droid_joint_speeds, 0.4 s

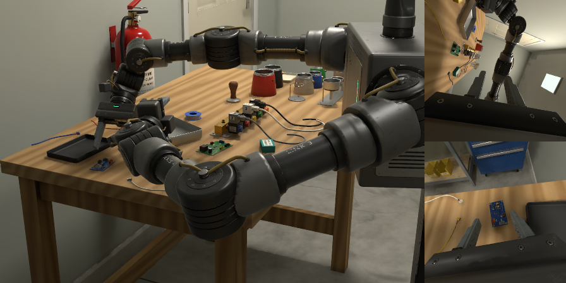R joints 88 19 -101 29 -58 50 -144, 736 -213 47, 15 69 -71, 98 -22 0, 64. L joints 71 27 -76 90 -15 36 -14, 552 -53 198, -14 -99 3, 11 2 99, 40. Torso joints 637. Base. Camera 318 1320 634, 9 -93 -35, -100 -9 -1

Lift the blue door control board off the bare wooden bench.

[0.00, 0.00, -0.01, -0.01, 0.01, 0.01, 0.00, 0.42, 0.00, -0.13, 0.00, -0.20, -0.03, 0.15, 0.05, 0.63, 0.000, 0.000, 0.000, 0.000]
